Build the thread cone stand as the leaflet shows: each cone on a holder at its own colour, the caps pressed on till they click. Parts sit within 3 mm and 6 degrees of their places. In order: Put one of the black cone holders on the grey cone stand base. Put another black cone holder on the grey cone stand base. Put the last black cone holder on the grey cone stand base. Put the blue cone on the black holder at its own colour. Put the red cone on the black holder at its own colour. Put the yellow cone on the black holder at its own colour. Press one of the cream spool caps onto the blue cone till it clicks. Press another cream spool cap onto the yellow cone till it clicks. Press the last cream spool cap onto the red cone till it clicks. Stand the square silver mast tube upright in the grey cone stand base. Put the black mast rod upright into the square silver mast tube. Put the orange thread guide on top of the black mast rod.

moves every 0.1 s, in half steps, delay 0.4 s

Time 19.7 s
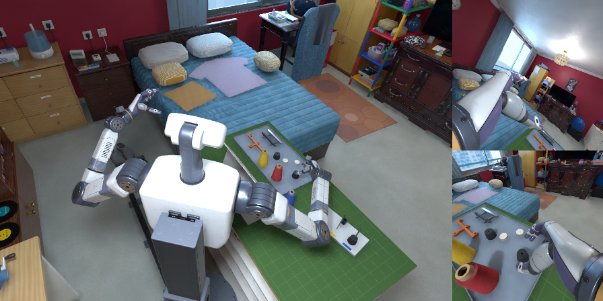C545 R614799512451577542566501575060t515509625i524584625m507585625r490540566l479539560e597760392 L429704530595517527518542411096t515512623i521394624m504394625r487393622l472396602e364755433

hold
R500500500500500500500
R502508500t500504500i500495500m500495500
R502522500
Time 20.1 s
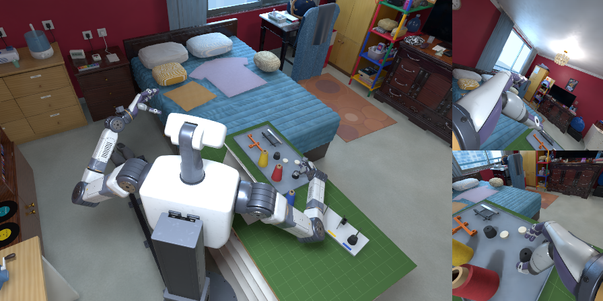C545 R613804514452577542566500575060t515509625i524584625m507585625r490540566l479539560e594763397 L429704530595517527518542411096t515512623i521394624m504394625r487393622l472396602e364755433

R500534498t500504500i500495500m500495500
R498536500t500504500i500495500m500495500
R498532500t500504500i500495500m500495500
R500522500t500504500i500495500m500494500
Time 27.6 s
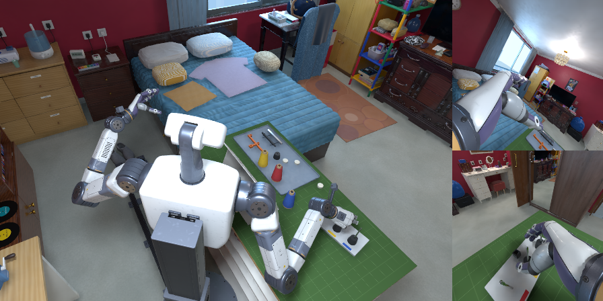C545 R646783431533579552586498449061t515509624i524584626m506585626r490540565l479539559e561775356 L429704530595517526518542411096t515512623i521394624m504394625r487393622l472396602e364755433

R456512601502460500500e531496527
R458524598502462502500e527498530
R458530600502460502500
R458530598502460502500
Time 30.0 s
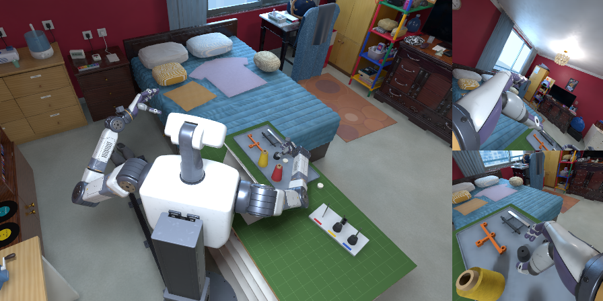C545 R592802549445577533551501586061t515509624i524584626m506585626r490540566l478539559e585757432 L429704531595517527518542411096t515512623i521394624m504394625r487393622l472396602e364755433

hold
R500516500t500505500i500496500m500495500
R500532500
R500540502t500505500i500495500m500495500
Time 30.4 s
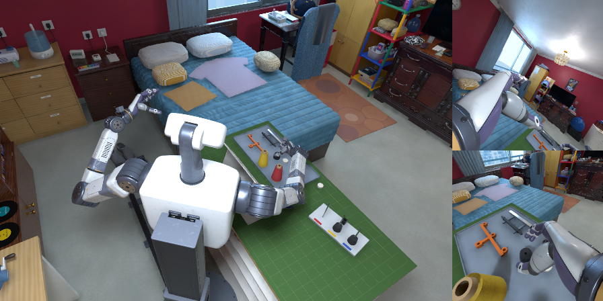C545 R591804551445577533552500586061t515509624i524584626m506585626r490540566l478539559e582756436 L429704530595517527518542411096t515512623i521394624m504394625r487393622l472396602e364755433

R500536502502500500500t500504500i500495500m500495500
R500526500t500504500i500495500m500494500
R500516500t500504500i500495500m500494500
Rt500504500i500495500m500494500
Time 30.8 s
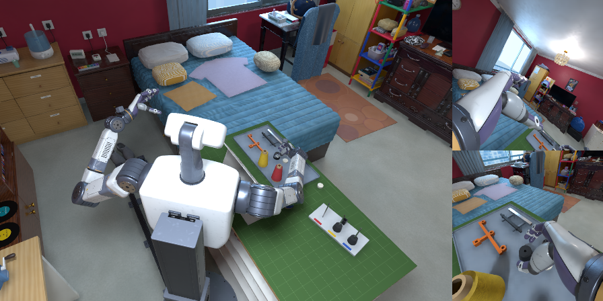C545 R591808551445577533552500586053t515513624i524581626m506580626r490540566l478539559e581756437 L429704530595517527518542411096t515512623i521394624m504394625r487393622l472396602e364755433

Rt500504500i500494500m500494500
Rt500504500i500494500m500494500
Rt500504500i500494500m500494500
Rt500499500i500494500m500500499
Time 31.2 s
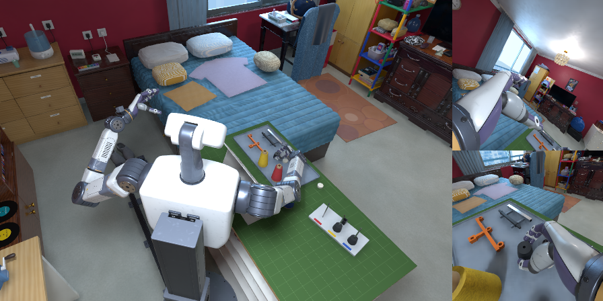C545 R591813551445577533552500586042t515517624i524575626m506574626r490540566l478539559e578756440 L429704530595517527518542411096t515512623i521394624m504394625r487393622l472396602e364755433

Ri500494500
Rt500505499i500498499m500496498
Rt500514498i499496499m500492499r500500498l501500498
Rm500493499r500500497
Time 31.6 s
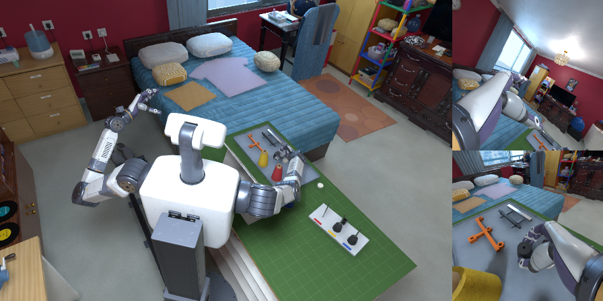C545 R591813551445577533552500586035t515519625i524568626m506569626r490540566l478539559e578756440 L429704530595517527518542411096t515512623i521394624m504394625r487393622l472396602e364755433

R508490485500502500500t500512498i499496499m500495499l501500497
R517472459500504500500t501513498i499495498m500494498r500500497
R529460432500512500500t501514497i499494498m500492497r500500497l501500498
R534456413500526502500t501516497i499493498r500500497l500500498
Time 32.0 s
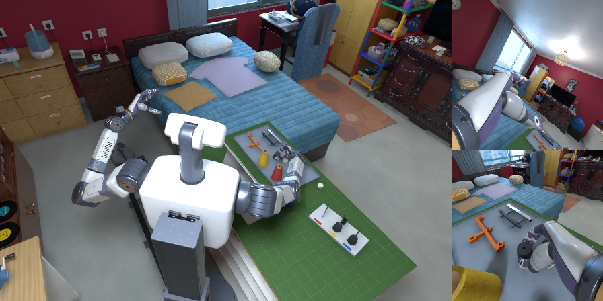C545 R591813551445577533552500586033t515519624i524566626m506568625r490540565l479539558e578756440 L429704530595517527518542411096t515512623i521394624m504394625r487393622l472396602e364755433

R534460403500538502500t501518496i499492498m499491497r500500497l500500498
R532462399500544502500t501520496i499491498m499490497l500500498
R533464399500548502500r500501497l500501498
R536466401500548502500l500501498
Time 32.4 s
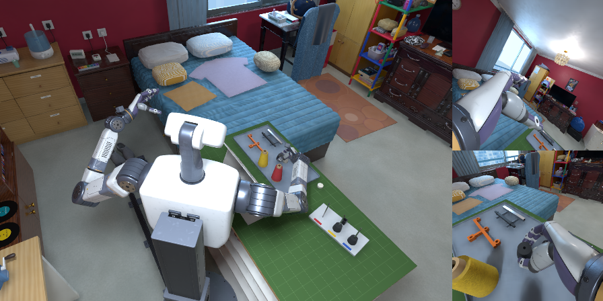C545 R596807541448577537557500582032t516520624i523566625m507568625r490540562l479539556e584760428 L429704531595517526517542411096t515512623i521394624m504394625r487393622l472396602e364755433

R540466400500550500500m500490496l500501498
R539468398500550500500r500501498
R539468396500552500500
R537468398500550500500
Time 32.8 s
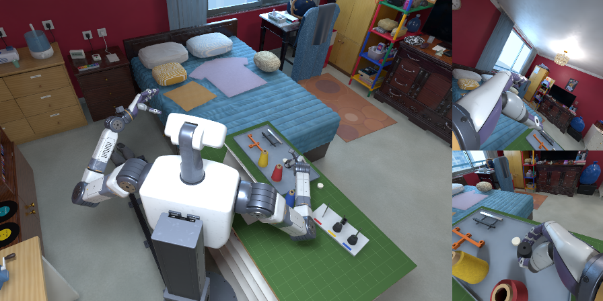C545 R603800521462577552580500559031t516521624i523566626m506568626r490540558l479540553e588767402 L429704530595517526518542411096t515512623i521394624m504394625r487393622l472396602e364755433

R538468400500550502500r499502499l500501499
R539470398500550502500
R538472400498550500500
R539470398498552500500
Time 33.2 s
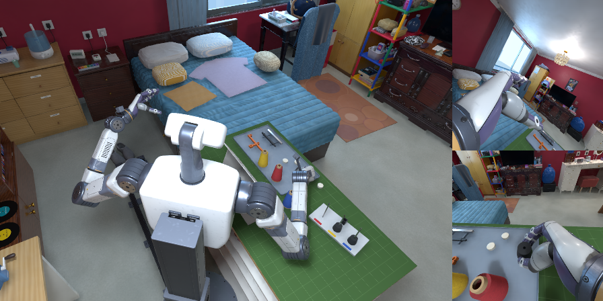C545 R612792500483576562596499527031t516520625i524566626m506567625r490541556l478541551e580774385 L429704530595517526518542411096t515512623i521394624m504394625r487393622l472396602e364755433

R539470398498552500500
R538472402498550502500e467510487
R538474402498548502500e476506488
R538476402498542500500e481502485
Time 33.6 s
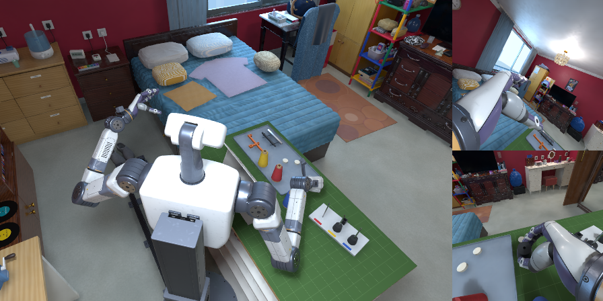C545 R620785479506576565600500492031t516520625i524566626m506567625r490543556l478542551e569778375 L429704530595517527518542411096t515512623i521394624m504394625r487393622l472396602e364755433

R534484413498532500500e486500478
R527494431500518502500
R519502454
R510504478
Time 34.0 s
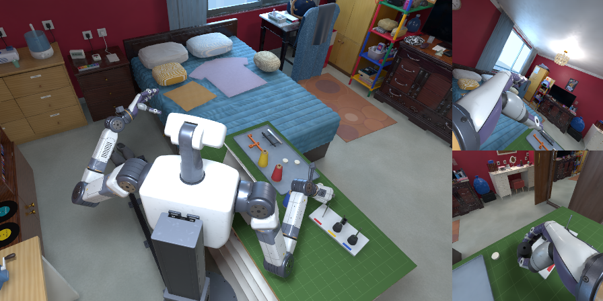C545 R629779458527576559591500459031t516520625i524566626m506567625r490543556l478542551e562780372 L429704530595517527518542411096t515512623i521394624m504394625r487393622l472396602e364755433

hold
hold
hold
R501504504490500502500
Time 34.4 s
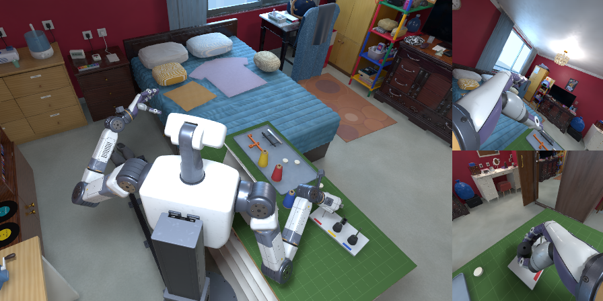C545 R634777445533576556586501449031t516520625i524566626m506567625r490543556l478542551e560779367 L429704530595517526518542411096t515512623i521394624m504394625r487393622l472396602e364755433

R501506506484500503500
R501510506488500502500
R500518502
R500528500
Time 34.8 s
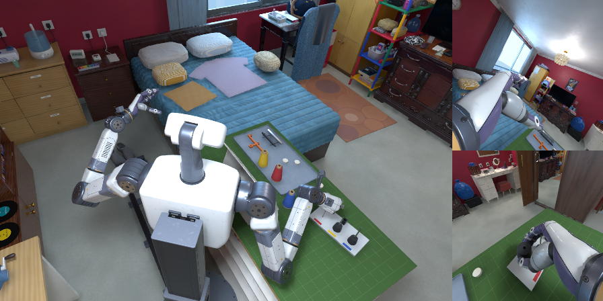C545 R634777445533577555586500449031t516520625i524566626m506567625r490543556l478542551e559779366 L429704530595517526518542411096t515512623i521394624m504394625r487393622l472396602e364755433

R500540498e488500488
R500558498e481502483
R500574500e475502486
R500586500e470504489
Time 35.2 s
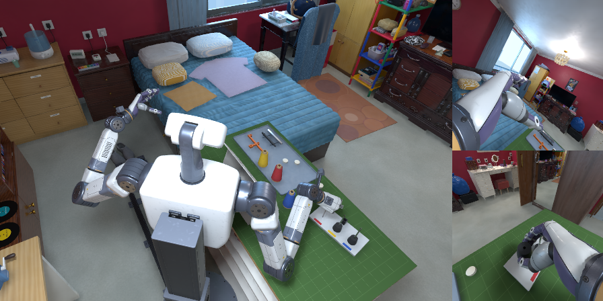C545 R634780445532581550586498449031t516520625i524566626m506567625r490543556l478542551e561779368 L429704530595517526518542411096t515512623i521394624m504394625r487393622l472396602e364755433

R498588500e472504493
R498576500500500500500e479504495
R498564500e484502499
R500544500
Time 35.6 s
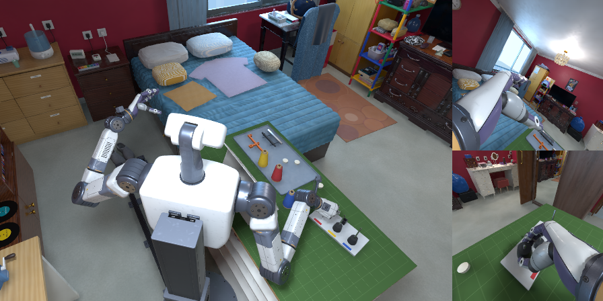C545 R634793445532581550586498449031t516520625i524566626m506567625r490543556l478542551e558780365 L429704530595517527518542411096t515512623i521394624m504394625r487393622l472396602e364755433

R500528500
R500514500
Rt500519496i499492498m500489496
hold
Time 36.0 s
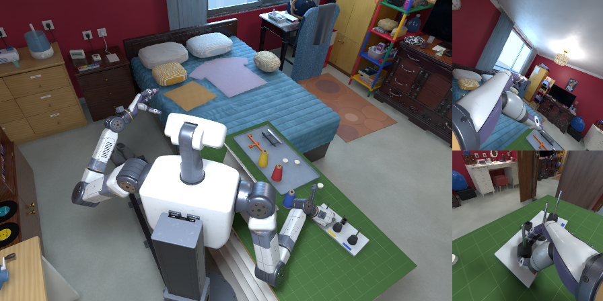C545 R634809445532581550586498449031t516521625i524566626m506567625r490543556l478542551e553780364 L429704530595517527517542411096t515512623i521394624m504394625r487393622l472396602e364755433

hold
R500502500t499515497i499494498m499492497
Rt500505499i500498499m500497499
R500500500t500499500i500501500m500501500
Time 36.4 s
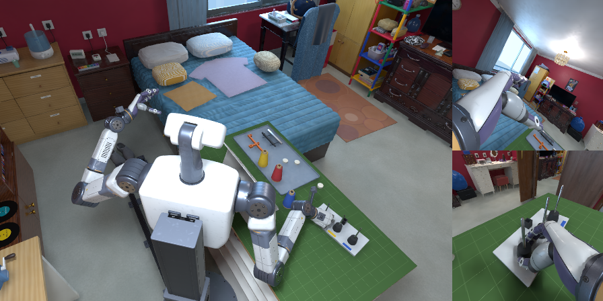C545 R634811445532581550586498449031t516520625i524566626m507567625r490543556l478542551e552781364 L429704530595517527518542411096t515512623i521394624m504394625r487393622l472396602e364755433

Rt500497500i500503500m500503500
R500496500t500495500i500505500m500505500
R496492499t499484499i500520499m500519499r500498504l500499504
R476474492500494500500t499483500i500521500m500521500r500499504l500499503
R451456486500486500500t499489500m500515500r500498507l501498506
R426448482502470502500r500500504l501499502e484470420
R410452483504454501500t500501500r500500504l501498503e494450393
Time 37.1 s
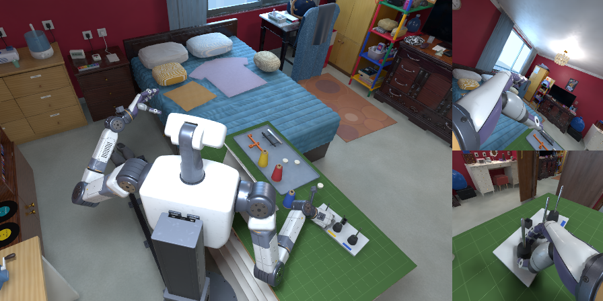C545 R634810445532581550586498449041t516516625i524571625m507572625r490543556l478542551e552781364 L429704530595517527518542411096t515512623i521394624m504394625r487393622l472396602e364755433

R406454496506444501500r500500502l501499503e508440393
R409454515506442501500r500500502e524440415
R422454544504442501500r500500502e554450448
R434454566504442501500e584458480
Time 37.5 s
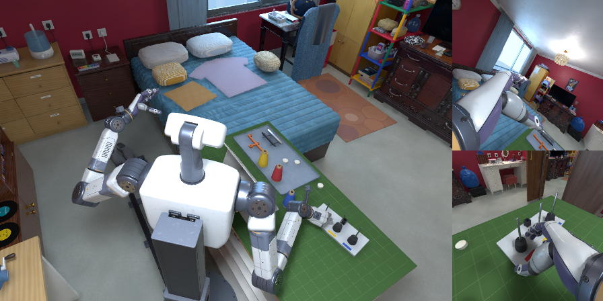C545 R623802442524581554592499462073t515502624i524590625m507590625r490541562l478540556e549778356 L429704531595517526518542411096t515512623i521394624m504394625r487393622l472396602e364755433

R449458584504444501500r500499501l500501501e607468508
R462466586504450501500e609474530
R472480574504466501500
R479494556502482502500
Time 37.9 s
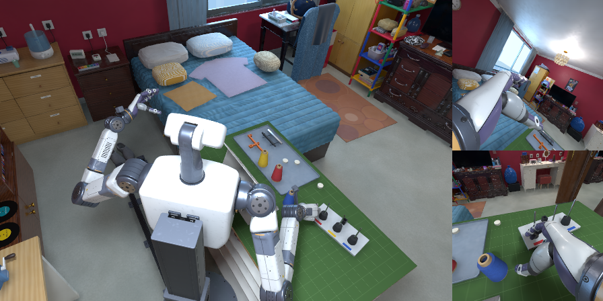C545 R604792448499579562600499502072t515503624i524591625m507590625r490541565l479539559e553767339 L429704530595517527518542411096t515512623i521394624m504394625r487393622l472396602e364755433

R487502531
R496500511
hold
hold
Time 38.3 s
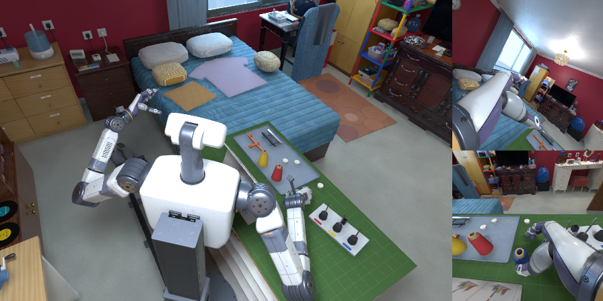C545 R596786464481577561595500530072t515503624i524591625m507590625r490540566l479539560e572762343 L429704530595517526517542411096t515512623i521394624m504394625r487393622l472396602e364755433

hold
R500520500500498500500t500505500i500495500m500495500
R500540500
R500550500m500495500
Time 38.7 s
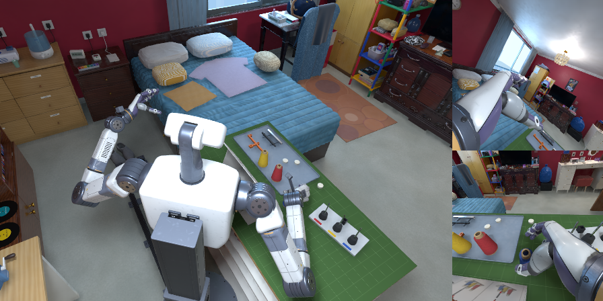C545 R594786466480577561595500532072t515503624i524591625m507590625r490540566l479539560e574764347 L429704530595517527518542411096t515512623i521394624m504394625r487393622l472396602e364755433

R500548500t500504500i500495500m500495500
R500542500t500504500i500495500m500495500e486508498
R500534500t500504500i500495500m500495500e490504500
R500520500t500504500i500495500m500495500e494502499
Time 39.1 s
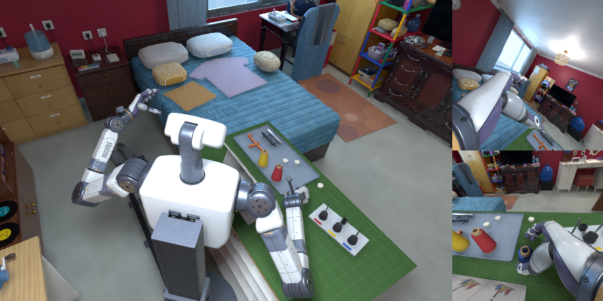C545 R595792466479577560594500533064t515507625i524586625m507586625r490540566l479539560e573764346 L429704530595517527518542411096t515512623i521394624m504394625r487393622l472396602e364755433

R500510500t500504500i500495500m500495500e496502499
R500504500t500504500i500495500m500495500
Rt500504500i500495500m500495500
Rt500504500i500495500m500495500
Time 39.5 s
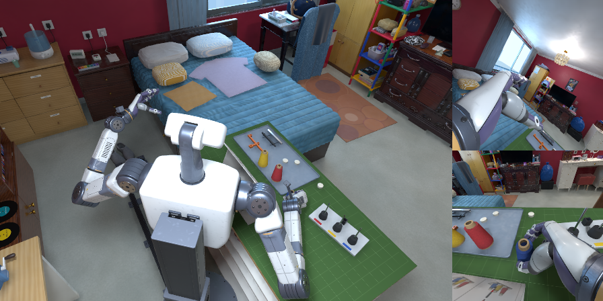C545 R595800466479577560594500533054t515512625i524581625m507580626r490540566l479539560e570766346 L429704530595517527518542411096t515512623i521394624m504394625r487393622l472396602e364755433

Rt500504500i500495500m500494500
Rt499500500i500495500m500500499
Ri500494500
Rt500509498i499497499m500495498r500500499l500500499
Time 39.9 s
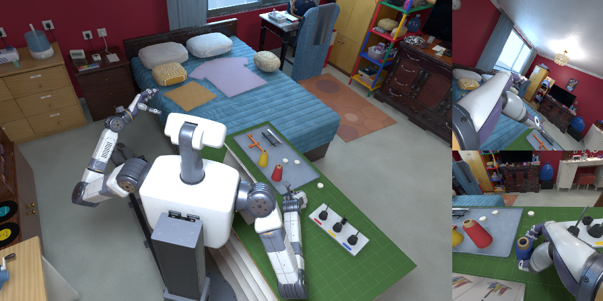C545 R595800466479577561594500533044t515516625i524575626m507575626r490540566l479539560e569766346 L429704530595517527518542411096t515512623i521394624m504394625r487393622l472396602e364755433

Rt501519497i499494498m499490498r500500497l500500497
Rt502519497i499494498l501500497
R503484495i499492498r500500497
R508454485m500491498r500500497l501501498
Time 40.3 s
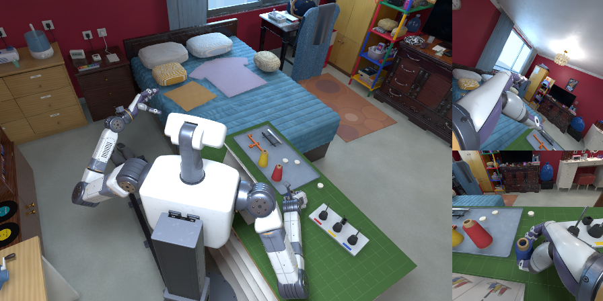C545 R595800466479577561595500533042t515515625i524570626m507574625r490540566l479539560e569766346 L429704530595517527518542411096t515512623i521394624m504394625r487393622l472396602e364755433

R521434466t501518496l501500498
R533432444i499491498m500490497r500500497l500500498
R542440426t501521496i499490498m500489497r500501497l500500498e524420427
R545452417t501523495i499489498m500488496l500500498e511410423
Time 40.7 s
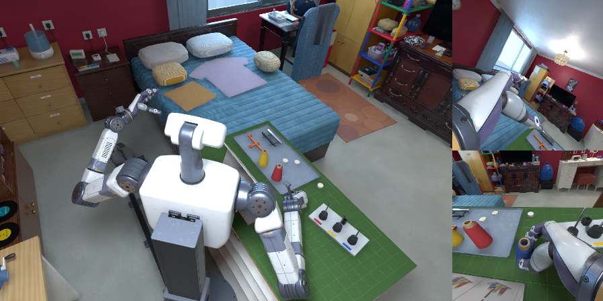C545 R595798465479577560595500533039t515518624i524571625m506572625r490540563l479539557e570766346 L429704530595517527518542411096t515512623i521394624m504394625r487393622l472396602e364755433

R550460414r500501497l500501498e492416426
R553466416l500501498e467440439
R559466419r500501498e459456448
R566466424e465466461
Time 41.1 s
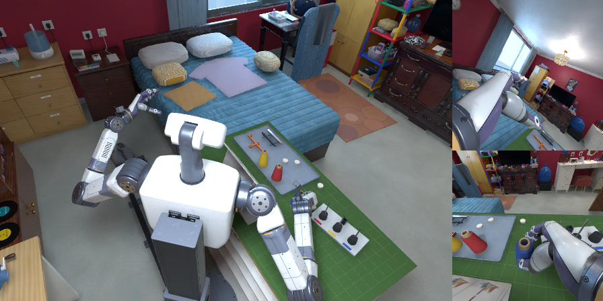C545 R602785453479577560595500533038t515518624i524571625m506572625r490541559l479540554e575754335 L429704530595517526518542411096t515512623i521394624m504394625r487393622l472396602e364755433

R575466428e473476474
R580466436t502524495r499501499l500501499e484492489
R586466445e492514503
R590466454e504536522
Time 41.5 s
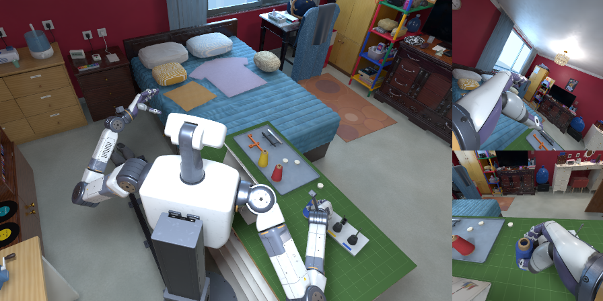C545 R613778436479577560594500533038t515518624i524570626m506572625r490542557l478541552e570740322 L429704530595517527518542411096t515512623i521394624m504394625r487393622l472396602e364755433

R593466462e515552538
R594470468e529556552
R597472471e543540549
R593474474e553508538
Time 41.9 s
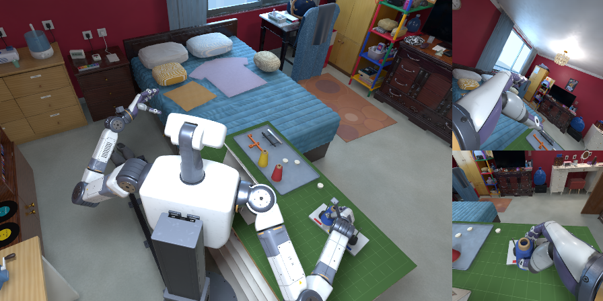C545 R631770423479577561594500533038t515518624i524570626m506572625r490542556l478542551e567738319 L429704530595517526518542411096t515512623i521394624m504394625r487393622l472396602e364755433

R583482476e551490524
R564494481e537488516
R539500489
R517500495
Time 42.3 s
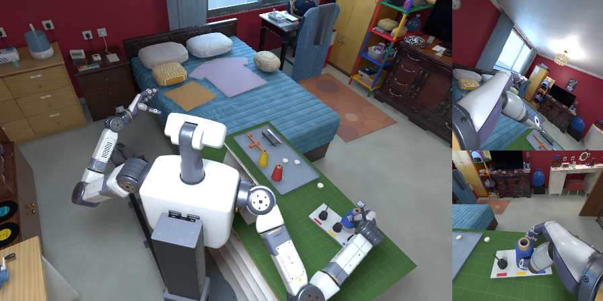C545 R650764416479577561594500533038t515518624i524570626m506572625r489542556l478542551e572748328 L429704530595517526518542411096t515512623i521394624m504394625r487393622l472396602e364755433

hold
hold
hold
R498512500495500497500
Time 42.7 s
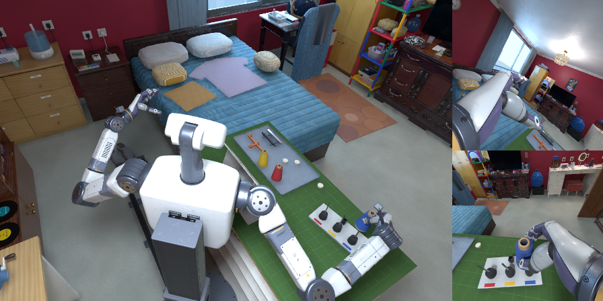C545 R662763412479577561594500533038t515518624i524570626m506572625r489542556l478542551e581746332 L429704530595517526517542411096t515512623i521394624m504394625r487393622l472396602e364755433

R496526503491500495500
R496548503491500495500t503523495i498489497m499487496r500501500
R498568502
R500584500
R500588500
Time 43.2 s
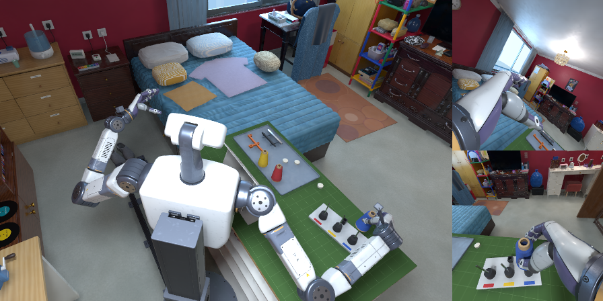C545 R662764412479578560594500533038t515518624i524570626m506572625r489542556l478542551e581746332 L429704530595517527518542411096t515512623i521394624m504394625r487393622l472396602e364755433

R500586498
R500574500
R500558500
R500542500e495510507
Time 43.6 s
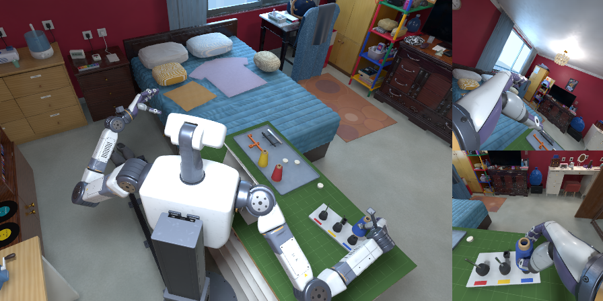C545 R662777413481580557594499533038t516518624i523570625m506571625r490543556l478542551e578750334 L429704530595517527518542411096t515512623i521394624m504394625r487393622l472396602e364755433

R500528500e499504504
R500520500t500524494
R500510500
hold
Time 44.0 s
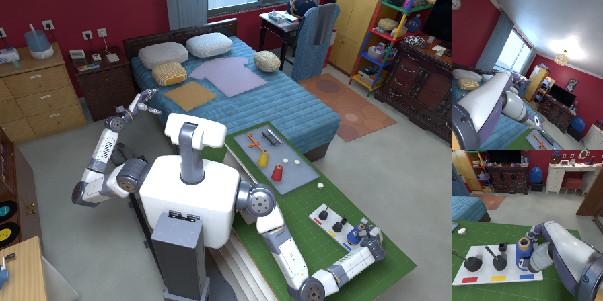C545 R662793413481580557594499533038t516518624i523570625m506571625r490543556l478542551e576755337 L429704530595517526517542411096t515512623i521394624m504394625r487393622l472396602e364755433

R500504498
R500504500
hold
Rt500512498i500495499m500494498
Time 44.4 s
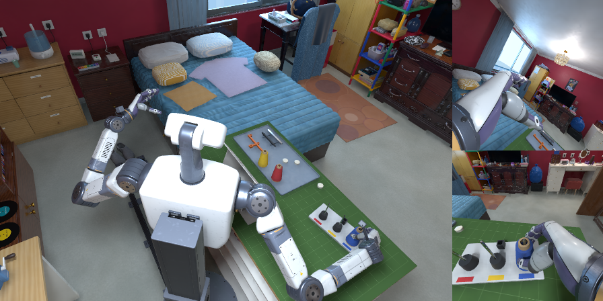C545 R662797413481580557594499533038t516518624i523570625m506571625r490543556l478542551e576756338 L429704530595517527518542411096t515512623i521394624m504394625r487393622l472396602e364755433

R500502500t500501500i500500501m500499500
R500500500t500498500i500502500m500502500
Rt500496500i500504500m500504500
R500498500t500491500i500512499m500512500r500499502l500499501
R500494500t499484500i500519500m500519500r501497504l501497503
R493476509t499489500i500515500m500514500r500499505l500499504
R482448523t500495500r500499503l501499503
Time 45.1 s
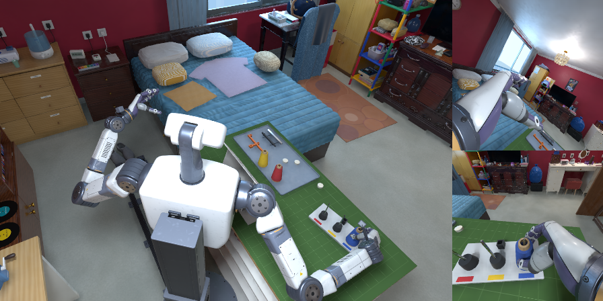C545 R662797412481580557594499533041t516516625i524571626m506572625r490543556l478542551e575756338 L429704530595517527518542411096t515512623i521394624m504394625r487393622l472396602e364755433

R470424538500498500500t500501500r500501504l501499505
R460414551500494502500
R452418563502492502500r500501503l500500504
R445428570502490502500r500500502l500500502
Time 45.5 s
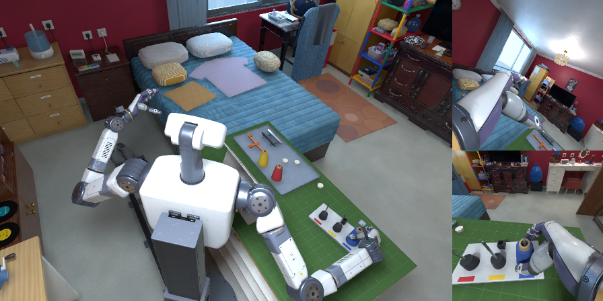C545 R661795413481580557594499533072t515502625i524589626m506589625r490541559l478540553e575756338 L429704530595517527518542411096t515512623i521394624m504394625r487393622l472396602e364755433

R440442577502490502500
R433456584502490502500r500499501
R432476587500490502500r500499501
R430490591502488502500
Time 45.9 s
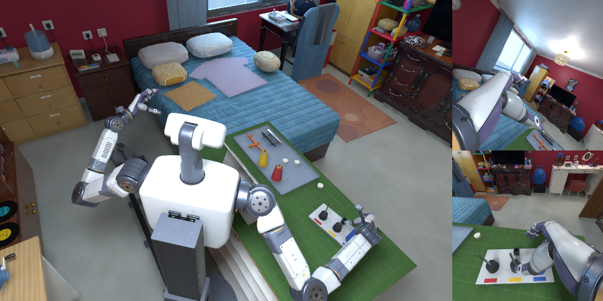C545 R653778423479580556593499536072t515503625i524590626m506590625r490542563l479539558e577752335 L429704530595517527518542411096t515512623i521394624m504394625r487393622l472396602e364755433

R428502591502488502500r500499501e526508532
R428512591502490502500e525512538
R428518591502490500500
R428520591502490500500
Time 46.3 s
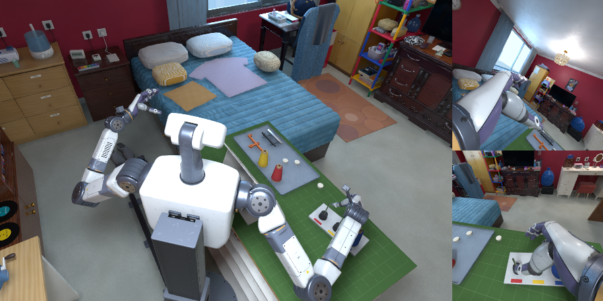C545 R640769440475579555591500542072t515503625i524590626m506590625r490541565l479539559e581751338 L429704530595517527518542411096t515512623i521394624m504394625r487393622l472396602e364755433

R428520591502490502500
R428520591502490502500
R430520589500490502500
R430520589500490502500
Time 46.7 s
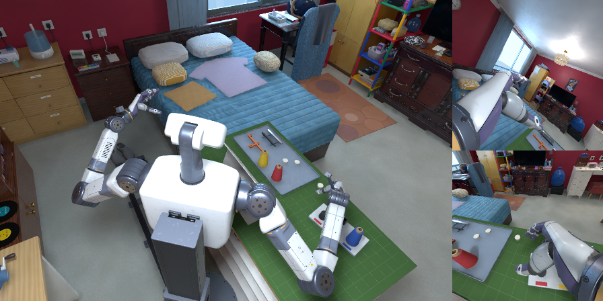C545 R625771459470578554587500549072t515503625i524590626m506590625r490540566l479539559e587754346 L429704530595517527518542411096t515512623i521394624m504394625r487393622l472396602e364755433

R430520589502490500500
R428522589502490500500
R428524589502490502500
R434524586502492502500
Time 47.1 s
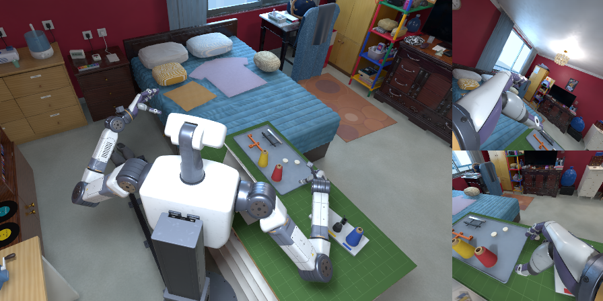C545 R610775478465578553584500555072t515503625i524590626m506590625r490540566l479539559e590760360 L429704530595517527518542411096t515512623i521394624m504394625r487393622l472396602e364755433

R440526575
R453526557500498500500
R471522533
R488512514
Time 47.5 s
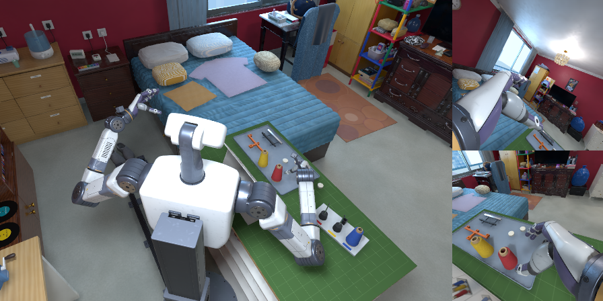C545 R595780497461577551579500561072t515503625i524590626m506590625r490540566l479539559e589767377 L429704530595517527518542411096t515512623i521394624m504394625r487393622l472396602e364755433

hold
hold
hold
R500518500t500504500i500496500m501495500
